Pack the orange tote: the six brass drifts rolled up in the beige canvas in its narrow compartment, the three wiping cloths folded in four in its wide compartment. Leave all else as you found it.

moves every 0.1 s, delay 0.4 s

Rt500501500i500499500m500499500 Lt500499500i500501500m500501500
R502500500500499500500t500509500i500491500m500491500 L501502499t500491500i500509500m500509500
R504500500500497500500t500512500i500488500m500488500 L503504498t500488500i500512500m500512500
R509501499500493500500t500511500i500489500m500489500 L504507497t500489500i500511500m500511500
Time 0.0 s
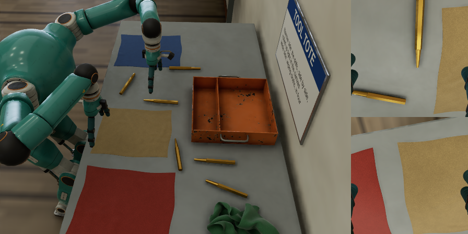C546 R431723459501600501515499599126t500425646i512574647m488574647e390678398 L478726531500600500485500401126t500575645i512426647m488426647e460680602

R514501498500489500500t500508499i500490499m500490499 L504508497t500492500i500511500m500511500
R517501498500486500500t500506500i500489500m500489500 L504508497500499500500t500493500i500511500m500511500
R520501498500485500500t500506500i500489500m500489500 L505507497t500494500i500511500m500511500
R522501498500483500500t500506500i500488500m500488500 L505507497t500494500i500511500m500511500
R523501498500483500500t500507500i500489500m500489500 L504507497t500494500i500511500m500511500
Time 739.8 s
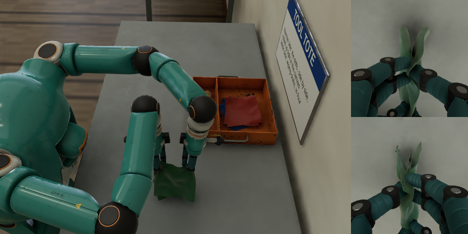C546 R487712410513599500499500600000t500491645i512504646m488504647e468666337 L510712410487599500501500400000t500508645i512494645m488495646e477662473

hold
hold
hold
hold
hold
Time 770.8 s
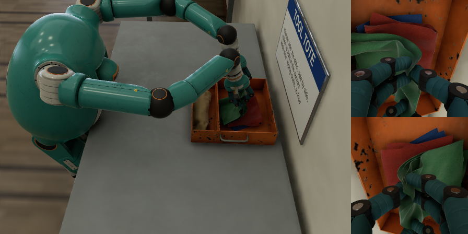C546 R564726495534594511406533509000t500492645i512504646m488504647e487678441 L565726517532594486595468499000t500508645i512495644m488496646e494669579

R509511499500501495500 L509511500500499495500
R508512499500500495500 L509512499499499495500
R507512500500500495500 L508512499499499495500
R506512500500501496500 L506512500500499496500
R506510500500501496500 L505510500500500496500
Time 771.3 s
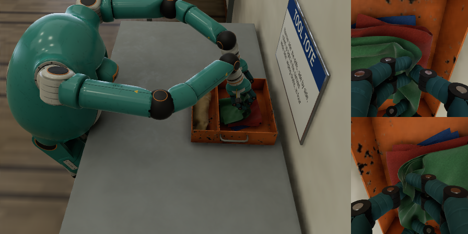C546 R568731495540591510408539510000t500492645i512504646m488504647e487681442 L569731517539591486592461500000t500508645i512495644m488496646e494672578

R506509500500500496500 L505509500500500496500
R504508500500500497500 L505508500
R503507500 L504507500499499498500
R503506500500501498500 L503505500499499498500
R502505500 L502505500500500498500
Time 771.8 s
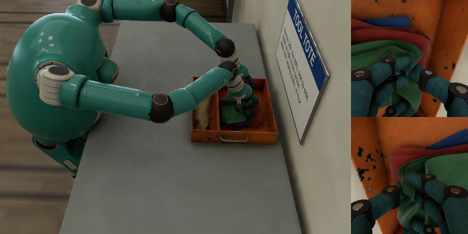C546 R572737495547588509412546511000t500492645i512504646m488504647e487684442 L573737517546588486589454501000t500508645i512495644m488496646e494676578

R501502499499500499500
hold
hold
R500500500
hold
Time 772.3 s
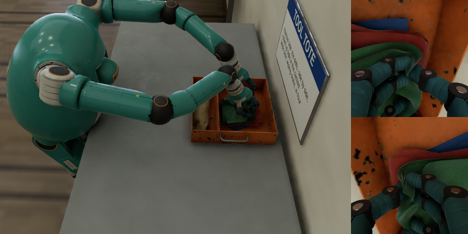C546 R574740495550586509414549511000t500492645i512504646m488504647e487687443 L575740517549586486587450502000t500508645i512495644m488496646e494678577

Rt500529482i500479488m500476486 Lt500473483i500518491m500520488
Rt500517490i500491494m500489493 Lt500485491i500508496m500509494
R500499500t500497498i500509499m500508498 L501499500t500504499i500492501m500492500
R501498500t500485501i500518501m500519500 L501498500t500515501i500483502m500482501
R502497500t500482501i500519501m500520500 L501497500t500517501i500481502m500481501
R502497500i500515501m500515501 L502497500i500487502
R503497500t500495500i500506500m500506500 L503497500t500505500i500495500m500495500
R504497500500500499500i500501500m500501500 L504497499500500499500i500499500
R506497500500500498500t500502500i500498500m500499500 L506497499500500498500
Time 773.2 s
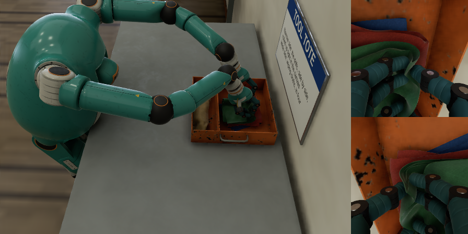C546 R574740495550586508414549511005t500488644i512511645m488510645e487687443 L575740517549586486587450502006t500512644i512488645m488489646e494678577

R507498500500500497500t500508498i500494499m500494499 L507498499500499498500
R508498500500500497500t500514495i500490497m500490497 L508498499500499497500
R509499500500501496500t500499500i500501500m500500501 L509498500500500496500
R510498500500501496500t500494502 L510498500500500496500
R510497500500500496500 L510497499499499496500
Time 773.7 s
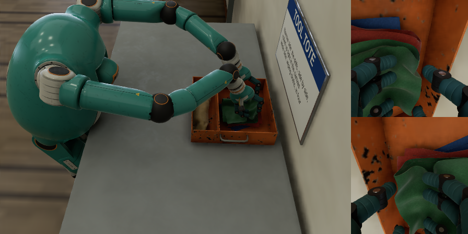C546 R576738495551585508414551511031t500475645i512523646m488524646e487686444 L577738517551585486586449502031t500525645i512477646m488476646e494678576

R511495499500500495500 L511496499499499495500
R510493499500501495500m500501500 L510493499500500495500
R508490500500501496500 L508490500500500496500
R504485500500500500500 L504485500500500500500
R499480500500499504500 L499480501500500504500
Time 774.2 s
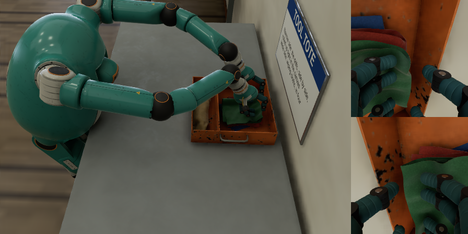C546 R581737495557582508418556511027t500477645i512522646m488522647e487686446 L582737517556582487583444503031t500525645i512477646m488477646e494678573

R493475501500499508500 L493474500501501508500
R487472500500499511500 L487473501501501511500
R481472501501498513500 L481472501501502512500
R477475501501498514500e501479500 L478475502501502513500
R475478501500498514500e500481501 L475478501501502514500
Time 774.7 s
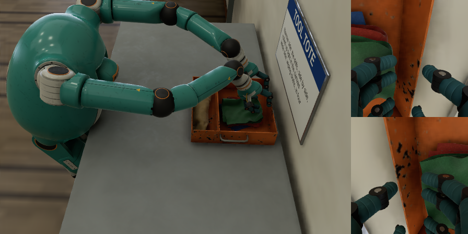C546 R584730494559580508419558511029t500477645i512523646m488523647e488683448 L585730516558580486581442503031t500525645i512477646m488477646e494675572

R476483500500499513500e500486502 L476483501501501514500
R480488501501499511500 L481487502500501511500
R486493501500499508500 L486494501500501508500
R493496501 L493497501
R498499500500500501500
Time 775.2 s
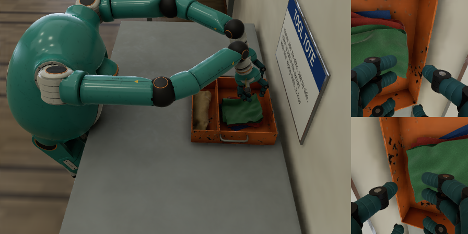C546 R574716495539592510408538509029t500476645i512523646m488523647e489673449 L575717517538591486592461500031t500525645i512477646m488477646e494667572

hold
hold
hold
R497499499500500501500t500498500i500502501m500502500 L496499501t500502500i500497500m500497500
R492499498t500490500i500510501m500510500 L493499502501500501500t500511500i500489500m500489500
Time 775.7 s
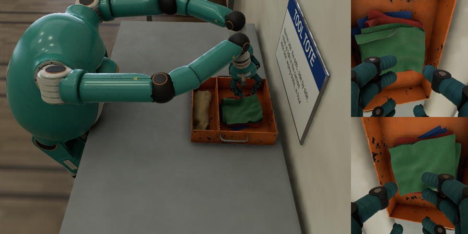C546 R567713495528595511404527508029t500476645i512523646m488523647e489670449 L568713517527595486596473499031t500525645i512477646m488477646e494664572

R487497496499500502500t500481500i500518500m500518500 L489498504501500502500t500519500i500481500m500481500
R483496494499500502500t500476500i500524500m500524500 L485497505501501503500t500524500i500476500m500476500
R478495494499499503500t500474500i500527500m500527500 L480496508501501503500t500525500i500475500m500475500
R473495492499499504500 L476495509501500504500
R468493490499500505500i500511499m500511499 L471494510501500504500
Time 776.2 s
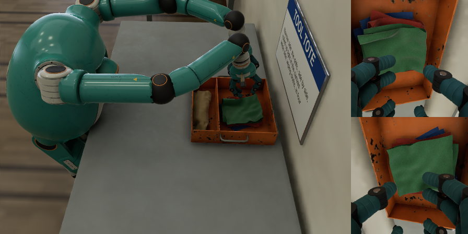C546 R565712495527596511404526508035t500474645i512525647m488525647e488670447 L567713518527595487596473499037t500528645i512473646m488473646e494663573

R464493489499500506500 L468493511502501505500e495490524
R463493487499499506500t500498500 L466493512502501505500
R464493485499499506500e491495474 L466493513502500505500m500499500
R465495482499500505500 L466495516502500505500
R467496480498500505500 L467496518502501505500
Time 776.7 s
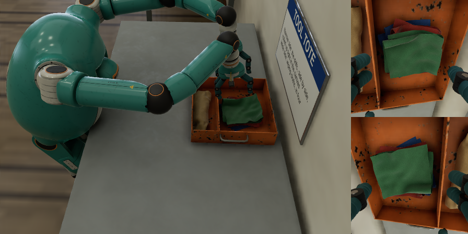C546 R554710491523597509403522507095t500443646i512556647m488556647e486670436 L557711521522597488598478498096t500557645i512444647m488444647e493661584

R468497477498500504500 L468496519502501505500
R468499475498500504500 L468498520502500504500
R468499474498500504500 L469498520502500504500
R469498475499500504500 L469498521502500504500
R469498475499499504500 L470498520502500504500
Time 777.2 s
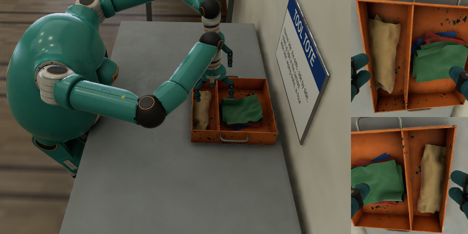C546 R535707483514599507401514506100t500441646i512558647m488558647e481669421 L539708529514599491599485496099t500559645i512443647m488442647e490657597

R470498475498499504500 L471498519502500503500
R472499477498500503500 L473498518503500503500e488493518
R474499479499500503500 L475499517502500503500e488494517
R476499481499500503500 L478499515502500503500e490496514
R479499483498500503500 L480499514502500503500e491497512
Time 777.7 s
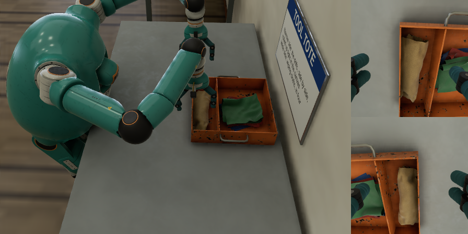C546 R516706469507600504400507505100t500441646i512558647m488558647e471668407 L520706540507600495600493496100t500559645i512443647m488442647e484655610

R482499485 L483498511
R484499487499500502500 L485499510501501502500
R486499489 L487500509
R490499491499500502500 L490499507501500502500
R492500494 L493499505
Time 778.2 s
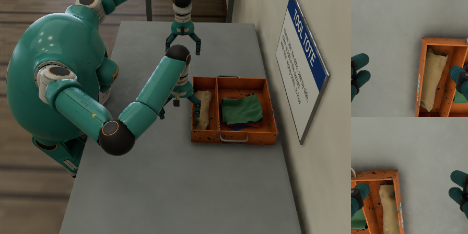C546 R503706459503600502400503505100t500441646i512558647m488558647e461666396 L508706548503600498600497496100t500559645i512443647m488442647e478653619

R495500496 L495500503
R497500498 L497500502
R499500499
hold
hold
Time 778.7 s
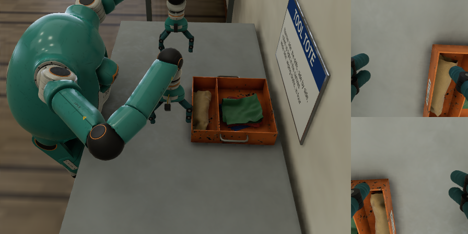C546 R495705452500600500400500505100t500441646i512558647m488558647e455665392 L500705553500600500600500495100t500559645i512443647m488442647e474652623

hold
hold
hold
hold
hold
